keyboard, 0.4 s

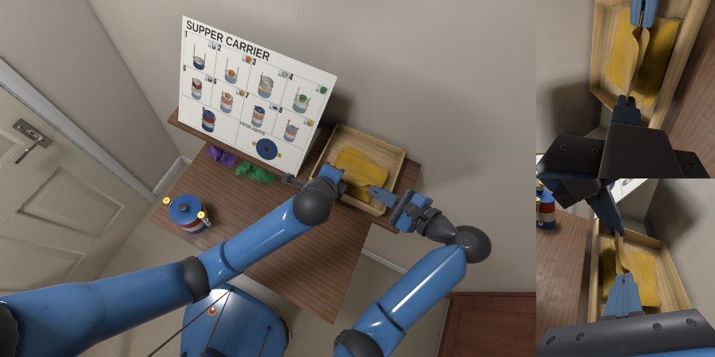R 295 642 243, -53 49 69, 38 -59 71, 2. L 188 642 296, 42 65 63, -30 76 -58, 2. Base. Camera 1037, 2 92 40, 100 -2 0

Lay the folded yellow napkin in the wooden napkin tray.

R> a4 f3 s4 k2 j1 x1 L> a4 f2 s6 k1 j1
